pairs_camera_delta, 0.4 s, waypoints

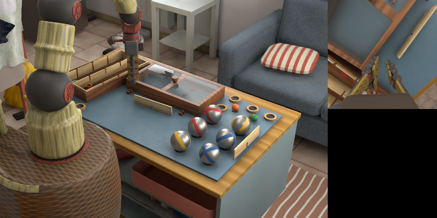R -125 -128 1947, 1 84 54, 3 54 -84, 20. Base. Camera 1045, 0 -84 -54

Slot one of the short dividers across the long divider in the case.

position x=+82 y=+52 z=-76 rotation rx=+0.4 ry=+22.0 rz=+14.1
